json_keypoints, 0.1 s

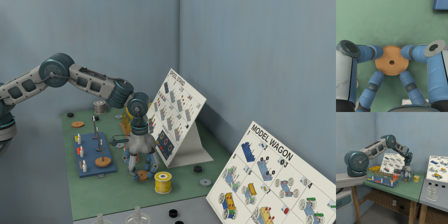R 705 -151 822, 0 0 -100, 54 84 0, 47, tips 0 -33 158, 33 0 157, 0 33 158, -33 0 158. Base. Camera 698 -1315 1544, 8 92 -39, 100 -9 0
{"arm": {"points": [704.0, -150.6, 942.0, 686.4, -179.1, 822.0, 722.7, -122.6, 822.0], "thumb": [0.0, -32.8, 157.7], "index": [32.8, 0.0, 157.1], "middle": [0.0, 33.3, 157.6], "ring": [-33.3, 0.0, 157.5]}, "base": [0.0, 0.0, 0.000]}

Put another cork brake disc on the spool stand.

{"arm": {"points": [704.0, -150.6, 940.0, 687.7, -176.6, 819.9, 721.0, -124.7, 820.0], "thumb": [0.0, -26.9, 157.7], "index": [25.9, 0.0, 158.1], "middle": [0.0, 32.9, 157.2], "ring": [-28.6, 0.0, 157.5]}}
